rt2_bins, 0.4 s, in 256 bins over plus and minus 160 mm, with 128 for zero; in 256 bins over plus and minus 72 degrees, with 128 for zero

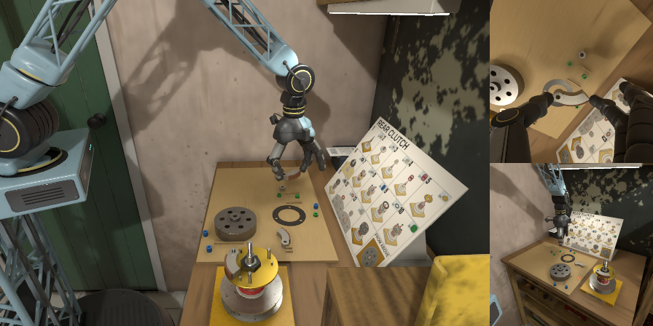R 740 -146 135, 2 1 -100, 99 13 2, 65, tips 0 -45 176, 30 94 176, 0 44 178, -30 95 176. Camera 329 -831 570, 31 83 -46, 93 -37 -4

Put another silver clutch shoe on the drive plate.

0 86 72 152 127 128 127 170 128 128 128 128 128 128 128 128 128 128 128 128
